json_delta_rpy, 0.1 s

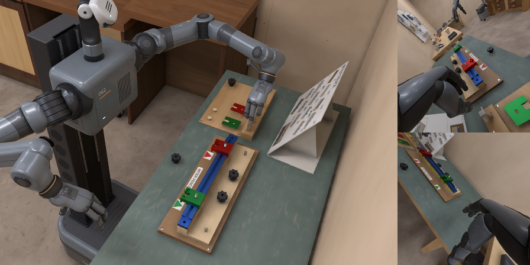R 339 -420 182, 0 0 -100, 91 42 0, 96, tips 17 -13 122, 29 106 123, 6 107 125, -18 107 121. L 544 295 136, 0 0 -100, -9 100 0, 27, tips 17 -25 124, 25 -69 125, 6 -68 124, -13 -40 67. Camera 907 -858 1179, -32 64 -70, 86 50 6

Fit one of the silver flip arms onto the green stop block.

{"left": {"position": {"x": -2.5, "y": 6.8, "z": -9.4}, "rotation": {"roll": -0.1, "pitch": -0.2, "yaw": 0.0}}}
